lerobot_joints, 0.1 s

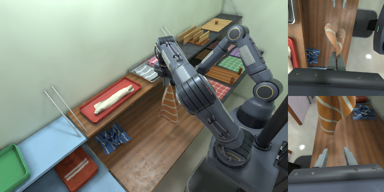R joints 6 48 0 103 49 44 -137, 460 -48 203, 0 79 -62, 100 0 0, 44. L joints 8 25 42 81 -33 92 -54, 459 145 468, 0 0 -100, -100 -1 0, 2. Torso joints 590. Base. Camera 50 659 1013, 55 -48 -69, -72 -69 -10
{"right_j1.pos": 5.7, "right_j2.pos": 48.0, "right_j3.pos": -0.3, "right_j4.pos": 103.4, "right_j5.pos": 49.4, "right_j6.pos": 44.2, "right_j7.pos": -136.8, "right_grip.pos": 40, "left_j1.pos": 8.3, "left_j2.pos": 25.0, "left_j3.pos": 42.3, "left_j4.pos": 81.0, "left_j5.pos": -33.3, "left_j6.pos": 91.7, "left_j7.pos": -54.4, "left_grip.pos": 2, "t1.pos": 590.3, "forward.pos": 0.0, "left.pos": 0.0, "turn_left.pos": 0.0}

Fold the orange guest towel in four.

{"right_j1.pos": 5.7, "right_j2.pos": 48.0, "right_j3.pos": -0.3, "right_j4.pos": 103.4, "right_j5.pos": 49.4, "right_j6.pos": 44.2, "right_j7.pos": -136.8, "right_grip.pos": 40, "left_j1.pos": 8.3, "left_j2.pos": 25.0, "left_j3.pos": 42.3, "left_j4.pos": 81.0, "left_j5.pos": -33.3, "left_j6.pos": 91.7, "left_j7.pos": -54.4, "left_grip.pos": 0, "t1.pos": 590.3, "forward.pos": 0.0, "left.pos": 0.2, "turn_left.pos": 0.0}
